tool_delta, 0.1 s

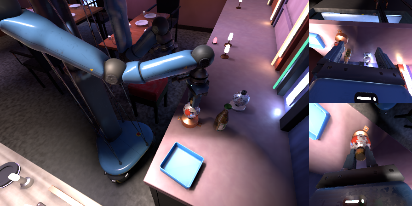R 145 505 454, 0 100 0, -29 0 96, 29. L 86 472 638, 34 91 -23, 56 0 83, 94. Base. Camera 659, -4 74 67, 100 5 0

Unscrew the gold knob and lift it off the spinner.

R499499500500500445471 L499500501 B500500500
